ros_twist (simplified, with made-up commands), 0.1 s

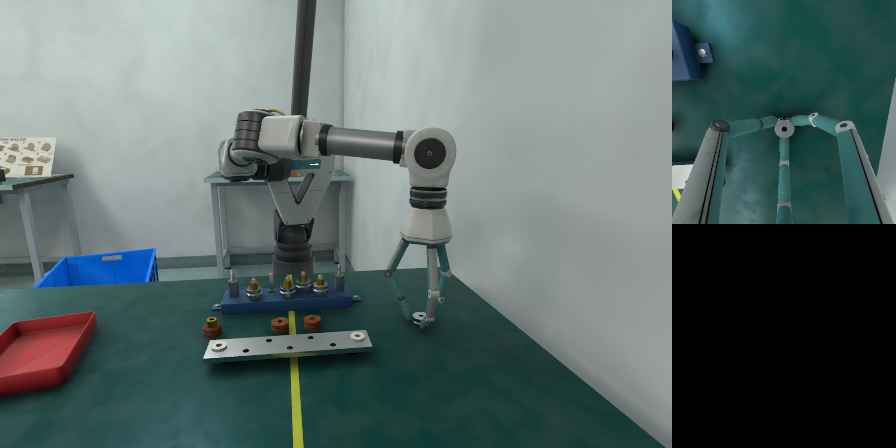R 801 15 13, 0 0 -100, 75 66 0, 24, tips 0 -17 199, 16 10 199, -16 10 199. Base. Camera 1295 -349 329, -90 37 -24, 38 93 0

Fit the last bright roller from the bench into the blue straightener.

twist: {linear: {x: 0.000, y: 0.000, z: 0.000}, angular: {x: 0.00, y: 0.00, z: 0.00}}
gripper: {position: 0.010}
thumb: {thumb_x: 0.000, thumb_y: 0.000, thumb_z: 0.000}
index: {index_x: 0.000, index_y: 0.000, index_z: 0.000}
middle: {middle_x: 0.000, middle_y: 0.000, middle_z: 0.000}
cmd_vel: {linear: {x: 0.000, y: 0.000}, angular: {z: 0.00}}
